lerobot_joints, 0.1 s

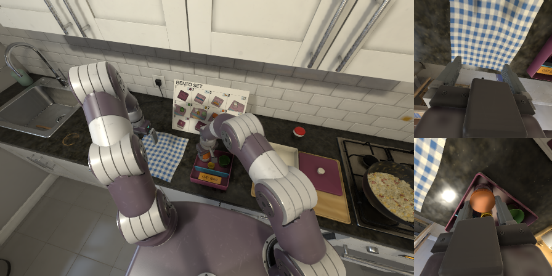R joints -40 52 21 72 1 26 -5, 442 137 66, 10 9 -99, 71 -71 0, 54. L joints 35 35 12 100 0 33 -35, 395 426 167, 0 0 -100, 0 -100 0, 94. Torso joints 871. Base. Camera 14 21 828, 57 14 -81, 25 -97 0
{"right_j1.pos": -40.3, "right_j2.pos": 52.4, "right_j3.pos": 21.0, "right_j4.pos": 72.5, "right_j5.pos": 0.8, "right_j6.pos": 26.2, "right_j7.pos": -5.3, "right_grip.pos": 57, "left_j1.pos": 35.3, "left_j2.pos": 34.8, "left_j3.pos": 11.7, "left_j4.pos": 100.1, "left_j5.pos": 0.0, "left_j6.pos": 33.5, "left_j7.pos": -35.3, "left_grip.pos": 100, "t1.pos": 871.4, "forward.pos": 0.0, "left.pos": 0.0, "turn_left.pos": 0.0}

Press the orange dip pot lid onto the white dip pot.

{"right_j1.pos": -39.7, "right_j2.pos": 50.1, "right_j3.pos": 24.0, "right_j4.pos": 75.8, "right_j5.pos": 3.8, "right_j6.pos": 18.0, "right_j7.pos": -8.6, "right_grip.pos": 47, "left_j1.pos": 35.3, "left_j2.pos": 34.9, "left_j3.pos": 11.7, "left_j4.pos": 100.0, "left_j5.pos": 0.0, "left_j6.pos": 33.5, "left_j7.pos": -35.3, "left_grip.pos": 100, "t1.pos": 871.3, "forward.pos": 0.0, "left.pos": 0.0, "turn_left.pos": 0.0}
